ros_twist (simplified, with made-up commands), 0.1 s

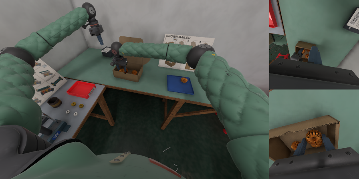R 768 280 63, 17 -2 -99, 10 99 0, 52. L 856 469 240, -2 -18 -98, 100 -9 0, 0. Base. Camera 142 25 548, 65 14 -75, 22 -98 0

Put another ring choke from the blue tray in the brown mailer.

right_twist: {linear: {x: -0.002, y: -0.001, z: -0.091}, angular: {x: 0.00, y: 0.00, z: 0.00}}
right_gripper: {position: 0.042}
left_twist: {linear: {x: 0.000, y: 0.000, z: 0.000}, angular: {x: 0.00, y: 0.00, z: 0.00}}
left_gripper: {position: 0.000}
cmd_vel: {linear: {x: 0.000, y: 0.000}, angular: {z: 0.00}}
